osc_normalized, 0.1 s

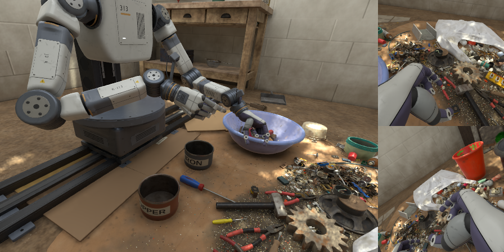R 546 -62 372, 60 70 -39, 77 -64 3, 34, tips 15 13 124, 15 80 125, 6 44 75, -10 40 66, -21 39 60. L 665 101 203, 28 -60 -75, -90 -43 0, 34, tips 15 -13 124, 15 -80 125, 6 -44 75, -10 -40 67, -22 -39 60. Base. Camera 764 -627 577, -45 79 -42, 86 51 5

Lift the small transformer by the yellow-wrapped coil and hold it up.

[0.000, 0.000, -0.057, 0.000, 0.000, 0.000, 0.30, 0.000, 0.000, 0.000, 0.000, 0.000, 0.000, 0.000, 0.000, 0.000, 0.000, 0.000, 0.000, 0.000, 0.000, 0.000, 0.001, 0.000, -0.058, 0.000, 0.000, 0.000, 0.30, 0.000, 0.000, 0.000, 0.000, 0.000, 0.000, 0.000, 0.000, 0.000, 0.000, 0.000, 0.000, 0.000, 0.000, 0.000, 0.000, 0.000, 0.000]
